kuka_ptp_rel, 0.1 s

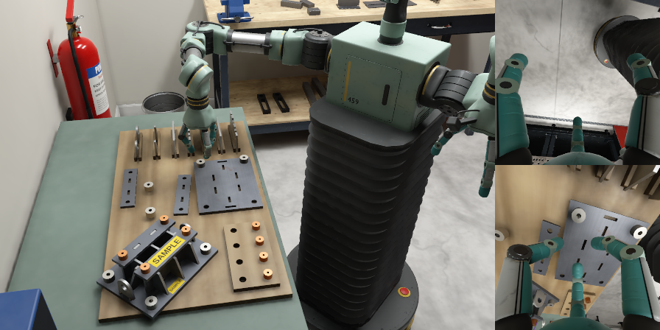R joints 95 64 -92 113 -123 111 68, 431 -341 962, -1 1 -100, -57 82 1, 45, tips 0 -31 146, 27 15 147, -26 15 146. L joints 141 67 -104 115 -115 145 -97, 334 360 1186, 0 0 -100, 0 -100 0, 142, tips 0 82 147, 71 -41 147, -71 -41 147. Torso joints 355. Base. Camera 1208 510 1753, -61 -53 -60, -65 76 -1

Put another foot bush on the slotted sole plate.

R: PTP_REL {A1 -0.18, A2 -1.84, A3 -0.40, A4 -5.75, A5 0.16, A6 -0.54, A7 -3.65}
R: GRIP(45.6)
